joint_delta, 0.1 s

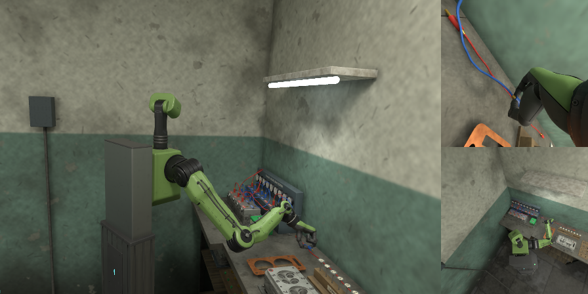R joints 15 41 92 -81 21, 508 -529 853, -17 -42 -89, 86 -51 7, 2, tips 18 35 106, 18 58 108, 7 45 62, -10 43 55. Torso joints 666. Base. Camera -678 -1056 1513, 72 68 -16, 69 -72 5

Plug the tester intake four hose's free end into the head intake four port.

R506463586456596499t502514493i503486491m500500500r500500500
